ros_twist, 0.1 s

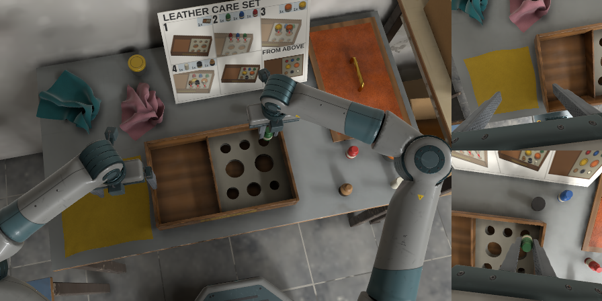R 653 -148 103, 0 -1 -100, 0 -100 1, 28. L 549 252 134, 0 0 -100, 0 -100 0, 128. Base. Camera 265 48 1264, 29 -6 -95, -17 -99 1

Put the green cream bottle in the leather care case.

right_twist: {linear: {x: -0.001, y: -0.002, z: -0.083}, angular: {x: 0.00, y: 0.00, z: 0.00}}
right_gripper: {position: 0.022}
left_twist: {linear: {x: 0.000, y: -0.003, z: 0.001}, angular: {x: 0.00, y: 0.00, z: 0.00}}
left_gripper: {position: 0.128}
cmd_vel: {linear: {x: 0.000, y: 0.000}, angular: {z: 0.00}}
